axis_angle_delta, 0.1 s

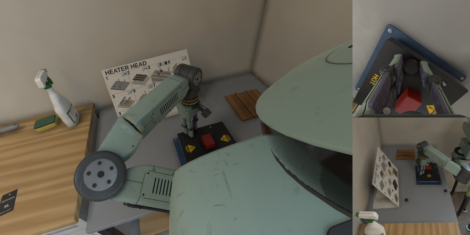R 560 54 934, 0 1 -100, 55 -84 0, 30. Base. Camera 106 176 1459, 71 -10 -69, -25 -96 -11

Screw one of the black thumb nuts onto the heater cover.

position: 0.0 0.0 -0.1; rotation: -0.02 0.00 1.00 30.0
